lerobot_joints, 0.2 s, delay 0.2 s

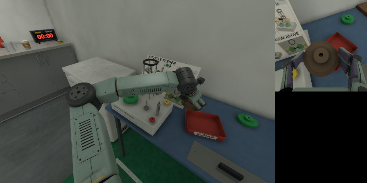R joints -14 100 77 118 99 65 -31, 570 -445 122, 22 -60 -77, -97 -23 -10, 98. Torso joints 621. Base. Camera 239 -27 515, 76 -25 -59, -31 -95 0
{"j1.pos": -14.4, "j2.pos": 100.4, "j3.pos": 77.0, "j4.pos": 117.5, "j5.pos": 98.7, "j6.pos": 64.6, "j7.pos": -30.9, "grip.pos": 82, "t1.pos": 620.7, "forward.pos": 0.0, "left.pos": 0.0, "turn_left.pos": 0.0}

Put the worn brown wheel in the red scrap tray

{"j1.pos": -1.3, "j2.pos": 99.5, "j3.pos": 84.6, "j4.pos": 117.3, "j5.pos": 112.0, "j6.pos": 65.8, "j7.pos": -55.8, "grip.pos": 70, "t1.pos": 620.7, "forward.pos": -0.1, "left.pos": 0.0, "turn_left.pos": 0.0}
